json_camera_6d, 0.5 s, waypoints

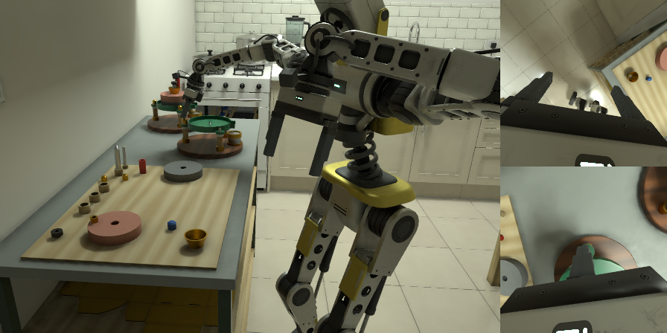R -266 -206 1685, -38 86 34, 4 -36 93, 0. L 74 -14 754, -26 95 17, -61 -30 73, 110. Base. Camera 575, 2 -93 -37
{"right": {"position": [-0.266, -0.206, 1.685], "rotation": [-0.923, -0.370, -0.106, 0.036, -0.357, 0.933], "gripper": 0.000}, "left": {"position": [0.074, -0.014, 0.754], "rotation": [-0.744, -0.085, -0.663, -0.615, -0.302, 0.728], "gripper": 0.110}, "base": [0.000, 0.000, 0.000]}

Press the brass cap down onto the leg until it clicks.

{"right": {"position": [-0.266, -0.195, 1.690], "rotation": [-0.921, -0.372, -0.118, 0.030, -0.370, 0.929], "gripper": 0.000}, "left": {"position": [0.073, -0.014, 0.754], "rotation": [-0.742, -0.084, -0.665, -0.615, -0.309, 0.726], "gripper": 0.110}, "base": [0.000, 0.000, -0.001]}
